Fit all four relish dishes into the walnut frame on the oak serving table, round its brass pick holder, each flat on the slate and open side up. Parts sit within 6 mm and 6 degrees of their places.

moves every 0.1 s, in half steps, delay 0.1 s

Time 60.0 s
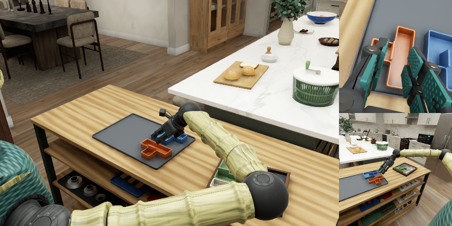C529 R484682533446570546565500576031e555638392

hold
hold
hold
hold
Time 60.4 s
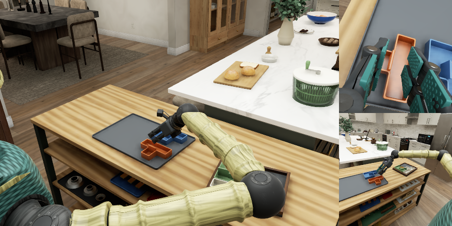C529 R481683535443568546563500578031e554640395

hold
R500500500
hold
R502500499
R500500500
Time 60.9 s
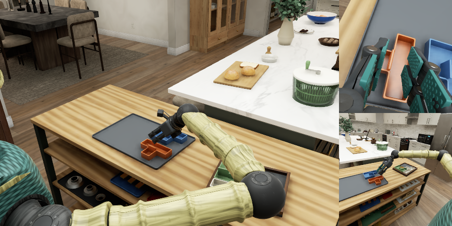C529 R481683535443568546563500578031e554640395

hold
hold
R493512504
R486526511
R479542519
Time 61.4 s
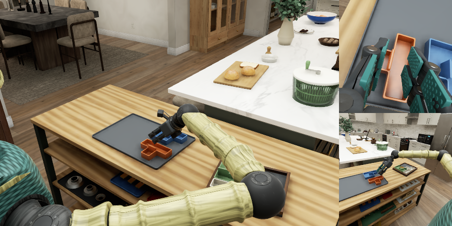C529 R481684535443568546563500578031e554641395

R475552521498498501500
R478548517
R482538512
R484528508
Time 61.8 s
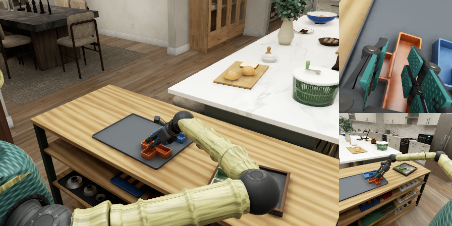C529 R476694540442568545562501578031e554644402

R488518508
R495510503
R498502501
hold
